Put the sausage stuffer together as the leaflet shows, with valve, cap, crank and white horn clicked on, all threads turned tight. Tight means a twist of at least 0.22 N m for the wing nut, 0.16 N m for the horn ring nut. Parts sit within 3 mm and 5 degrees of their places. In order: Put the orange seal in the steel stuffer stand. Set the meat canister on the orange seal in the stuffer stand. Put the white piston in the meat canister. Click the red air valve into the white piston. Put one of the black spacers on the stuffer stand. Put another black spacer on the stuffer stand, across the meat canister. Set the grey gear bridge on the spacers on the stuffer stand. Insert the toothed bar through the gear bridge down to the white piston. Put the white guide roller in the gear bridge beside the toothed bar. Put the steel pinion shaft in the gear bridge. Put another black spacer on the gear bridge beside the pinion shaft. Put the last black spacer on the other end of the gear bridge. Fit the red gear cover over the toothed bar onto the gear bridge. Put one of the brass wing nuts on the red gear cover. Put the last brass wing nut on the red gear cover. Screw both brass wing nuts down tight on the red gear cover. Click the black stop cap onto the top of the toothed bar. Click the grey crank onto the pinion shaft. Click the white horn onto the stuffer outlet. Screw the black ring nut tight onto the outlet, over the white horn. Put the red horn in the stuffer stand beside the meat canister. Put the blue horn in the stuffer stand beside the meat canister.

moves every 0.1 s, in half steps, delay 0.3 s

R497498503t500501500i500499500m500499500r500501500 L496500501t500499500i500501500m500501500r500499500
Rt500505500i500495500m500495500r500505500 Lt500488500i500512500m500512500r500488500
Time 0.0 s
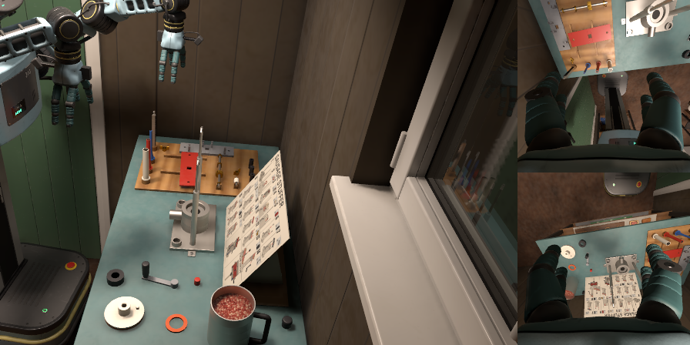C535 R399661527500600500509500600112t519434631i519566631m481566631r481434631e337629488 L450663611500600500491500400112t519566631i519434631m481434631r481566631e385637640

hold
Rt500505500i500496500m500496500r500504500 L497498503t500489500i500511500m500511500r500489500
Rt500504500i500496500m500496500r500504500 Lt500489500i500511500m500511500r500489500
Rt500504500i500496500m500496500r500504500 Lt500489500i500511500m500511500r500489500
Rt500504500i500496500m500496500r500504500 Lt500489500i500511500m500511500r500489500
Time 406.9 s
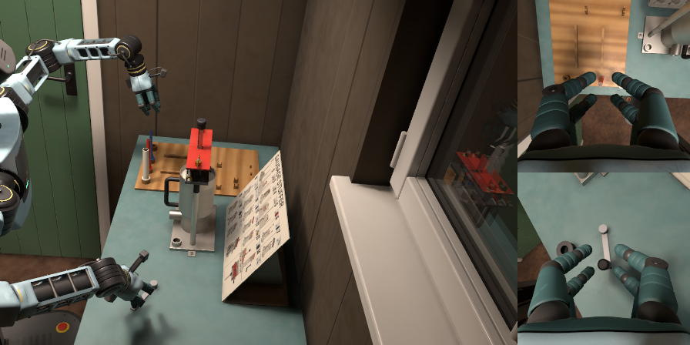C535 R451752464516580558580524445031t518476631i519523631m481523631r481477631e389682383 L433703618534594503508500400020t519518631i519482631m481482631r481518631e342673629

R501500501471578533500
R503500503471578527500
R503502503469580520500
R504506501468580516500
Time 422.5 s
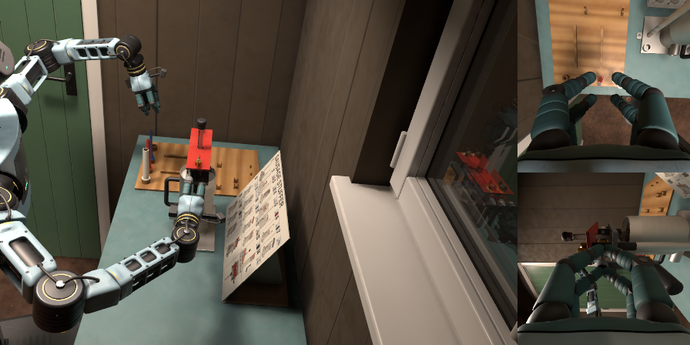C535 R482703513501499600500600501000t518494631i519506631m481505629r481491629e427696405 L433703617534594503508500400020t519518631i519482631m481482631r481518631e341673629

R496500518t500500499i500498498m500500501r500502500
R496498507t500491500i500508500m500508502r500495502
R496498496t500482500i500518500m500517502r500487502
R496496490t500481500i500520500m500520502r500485502
R496496487t500488500i500514500m500520502r500482502
Rt500496500m500509501r500483502
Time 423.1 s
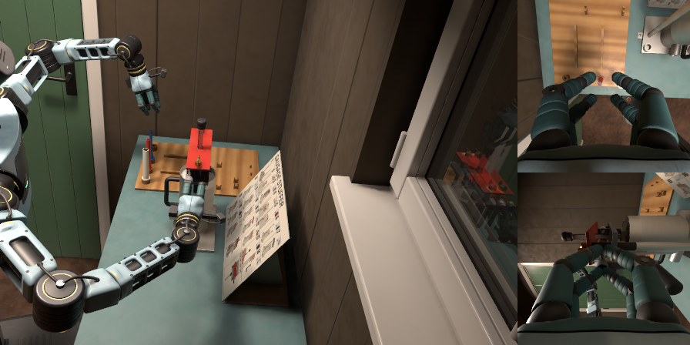C535 R482703513501499600500600501004t518489631i519509631m481505629r481491629e427696405 L433703618534594503508500400020t519518631i519482631m481482631r481518631e341673629

Ri500502500m500503500r500493501
Rr500499500
Rt500501500i500499500r500502500
hold
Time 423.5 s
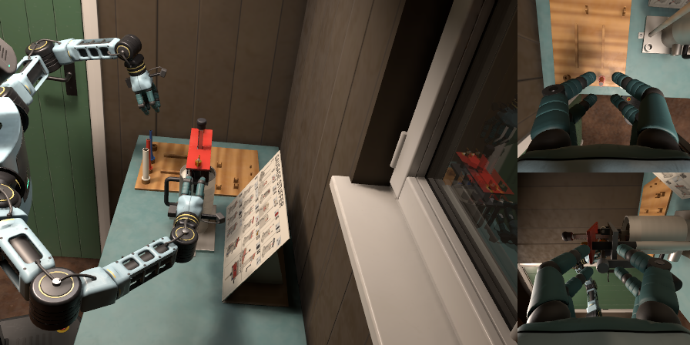C535 R481703512502500600500600500036t518474631i519526631m481524631r481474631e426696403 L432703619534594503508500400020t519518631i519482631m481482631r481518631e341673629

R498500487r500502500 L489504492489496506500t500509500i500491500m500491500r500509500
R500500463t500501500i500499500 L473512473472490514500
R501500445494498492500i500499500 L460516461451484525500
R502500443486494478500 L454516458437478533500
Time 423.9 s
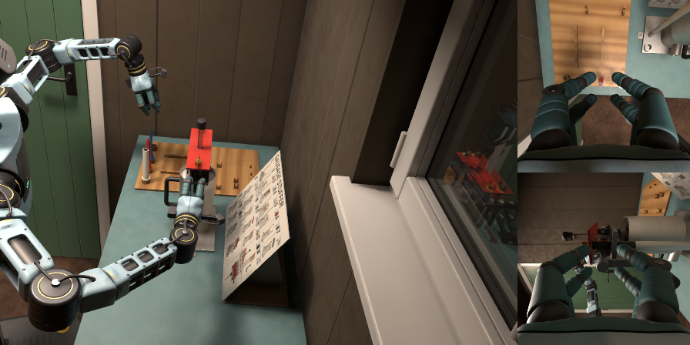C535 R481703511502500600500600500035t518475631i519525631m481524631r481475631e425695403 L433703619534594503508500400021t519519631i519482631m481482631r481518631e341673629

R504502450474490461500 L456514465425476539500
R505504463464486445500 L462514474423474542500
R505506472457484435500 L466512481423474545500
R504504482453482428500 L470512485423474547500
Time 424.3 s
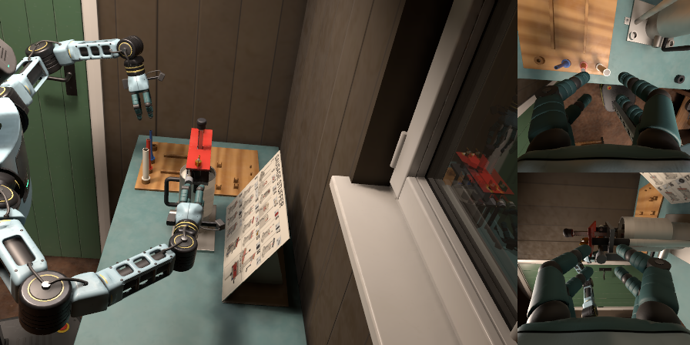C535 R482703503501504600507600496033t518476631i519525631m481524631r481476631e423694400 L426706612522595479519475405038t519527631i519473631m481473631r481527631e341674629

R504504484451482427500 L474510486423474547500
R503504486450482428500 L477512489424474549500
R501504487450482428500e506474503 L479512490427474549500
R500504489450482428500e506476503 L480514492428476553500
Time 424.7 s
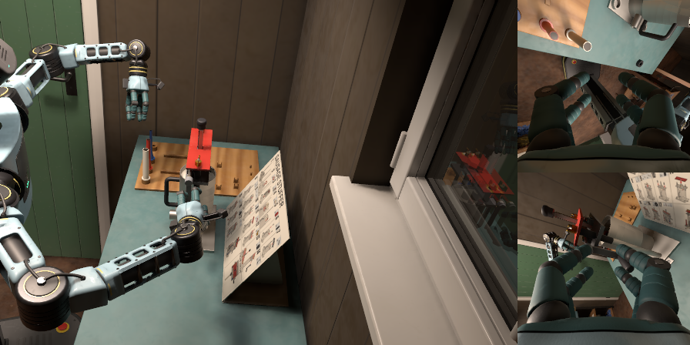C535 R483705498498528596544586476033t518476631i519524631m481524631r481476631e422691399 L421708608505581441543445428038t519527631i519473631m481473631r481527631e343677630

R500506489450480428500e501478504 L483514492428476553500
R500508489451480430500e501480504 L484516490430478554500
R501512487453480434500 L486516492430480554500
R501514487457482441500 L486518492430482557500e510534498
